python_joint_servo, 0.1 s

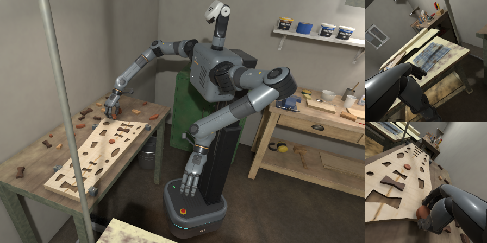R joints 50 69 -84 79 -59 21 134, 575 -252 911, -1 0 -100, 77 64 -1, 33, tips 17 22 123, 26 72 125, 6 71 124, -14 42 57. L joints 62 119 -103 134 -147 52 -67, 322 456 985, 0 0 -100, -60 -80 0, 96, tips 17 13 122, 29 -106 123, 6 -107 125, -18 -107 121. Torso joints 797. Base. Camera 645 1065 1725, -33 -77 -54, -94 33 11
right.servo_j([0.869, 1.200, -1.463, 1.374, -1.036, 0.365, 2.339])
right.gripper.move(0.033)
right.move_thumb(0.017, 0.022, 0.123)
right.move_index(0.026, 0.072, 0.125)
right.move_middle(0.006, 0.071, 0.124)
right.move_ring(-0.014, 0.042, 0.057)
left.servo_j([1.074, 2.082, -1.797, 2.332, -2.569, 0.916, -1.168])
left.gripper.move(0.096)
left.move_thumb(0.017, 0.013, 0.122)
left.move_index(0.029, -0.106, 0.123)
left.move_middle(0.006, -0.107, 0.125)
left.move_ring(-0.018, -0.107, 0.121)
torso.move(0.797)
base.move(0.000, 0.000, 0.000)

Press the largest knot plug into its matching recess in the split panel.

right.servo_j([0.930, 1.078, -1.476, 1.234, -1.034, 0.400, 2.354])
right.gripper.move(0.018)
right.move_thumb(0.018, 0.032, 0.122)
right.move_index(0.026, 0.066, 0.124)
right.move_middle(0.006, 0.068, 0.123)
right.move_ring(-0.013, 0.042, 0.057)
left.servo_j([1.074, 2.084, -1.797, 2.333, -2.570, 0.916, -1.168])
